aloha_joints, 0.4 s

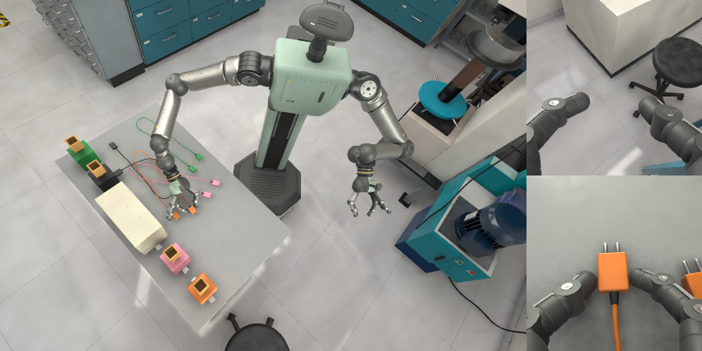R joints -15 63 4 92 -44 12 128, 521 -432 16, 60 50 -63, 67 -75 4, 25, tips 0 -23 145, 23 102 129, 0 20 147, -23 102 130. L joints 35 51 -54 139 69 -97 94, 556 265 257, 81 12 -57, 15 -99 1, 39, tips 0 29 145, 23 -98 133, 0 -27 146, -23 -102 129. Torso joints 777. Base. Camera 951 -244 1220, -46 10 -88, -6 99 14
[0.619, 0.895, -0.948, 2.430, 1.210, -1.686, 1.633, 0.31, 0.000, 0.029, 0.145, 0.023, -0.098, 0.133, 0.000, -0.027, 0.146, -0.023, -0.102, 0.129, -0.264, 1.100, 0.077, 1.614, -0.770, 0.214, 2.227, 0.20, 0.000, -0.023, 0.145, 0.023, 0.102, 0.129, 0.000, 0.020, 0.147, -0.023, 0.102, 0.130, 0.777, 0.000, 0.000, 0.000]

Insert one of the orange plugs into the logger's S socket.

[0.620, 0.895, -0.948, 2.430, 1.210, -1.686, 1.633, 0.31, 0.000, 0.030, 0.145, 0.023, -0.102, 0.129, 0.000, -0.028, 0.146, -0.023, -0.102, 0.129, -0.265, 1.100, 0.076, 1.615, -0.768, 0.211, 2.225, 0.02, 0.000, 0.012, 0.126, 0.023, 0.096, 0.134, 0.000, -0.030, 0.112, -0.023, 0.095, 0.136, 0.777, 0.000, 0.000, 0.000]
